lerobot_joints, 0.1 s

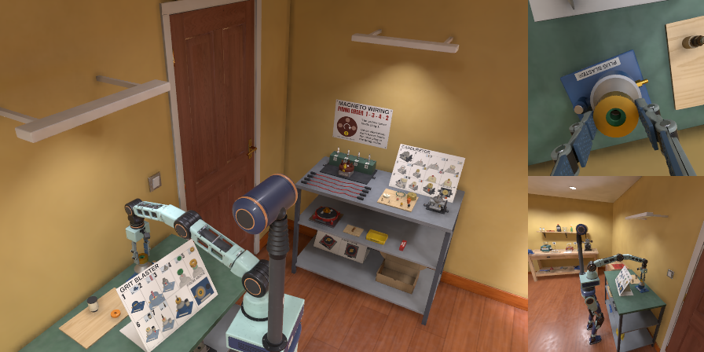R joints 11 68 -8 38 7 73 173, 710 -167 972, 3 -1 -100, 15 99 -1, 56. Torso joints 429. Base. Camera -415 1130 2307, 32 -82 -48, -93 -37 1
{"j1.pos": 11.2, "j2.pos": 67.7, "j3.pos": -7.7, "j4.pos": 37.6, "j5.pos": 7.1, "j6.pos": 73.4, "j7.pos": 172.8, "grip.pos": 41, "t1.pos": 428.7, "forward.pos": 0.0, "left.pos": 0.0, "turn_left.pos": 0.0}

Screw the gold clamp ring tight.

{"j1.pos": 6.7, "j2.pos": 68.9, "j3.pos": -22.3, "j4.pos": 37.3, "j5.pos": 21.6, "j6.pos": 74.7, "j7.pos": 172.6, "grip.pos": 34, "t1.pos": 429.0, "forward.pos": 0.0, "left.pos": 0.1, "turn_left.pos": 0.0}
